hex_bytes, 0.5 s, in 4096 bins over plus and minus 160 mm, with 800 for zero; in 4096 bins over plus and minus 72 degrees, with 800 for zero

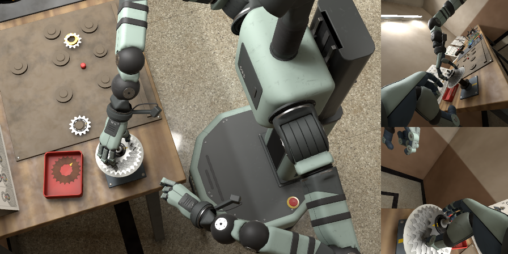R -165 1474 518, 7 99 -10, -50 -5 -87, 63, tips 13 3 105, 17 77 106, 3 78 105, -10 74 102. L -25 1453 396, -38 88 29, 70 48 -53, 31, tips 13 -9 91, 13 -69 91, 5 -37 62, -8 -34 56. Base. Camera 2453, 1 93 37, 100 -1 0

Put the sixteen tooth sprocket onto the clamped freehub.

7FB7FE7FD80080080032880B7BD7FD7FF8188067FE8198007FF8138008008008008008008009ED800800800800800800800800800800800800800800800
